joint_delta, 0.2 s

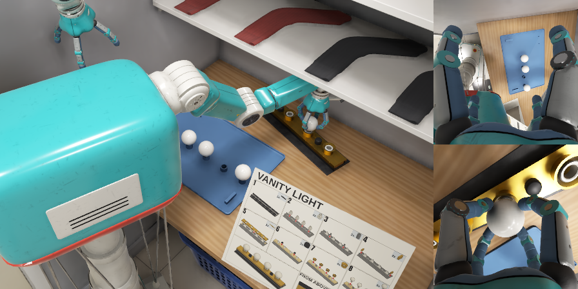R joints 13 40 97 64 -17 -105 155, 69 -781 91, 1 4 -100, -34 94 4, 47, tips 0 -31 123, 30 0 123, 0 30 123, -30 0 123. L joints 153 20 -94 94 133 -59 -117, 272 -140 510, 32 -19 -93, 78 -50 37, 126, tips 0 73 123, 73 0 123, 0 -73 123, -73 0 123. Torso joints 606. Base. Camera -698 70 1157, 58 -36 -73, -51 -86 2

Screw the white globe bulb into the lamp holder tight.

R484500478494528498357505t500498500i502500500m500503500r497500500 B500500500
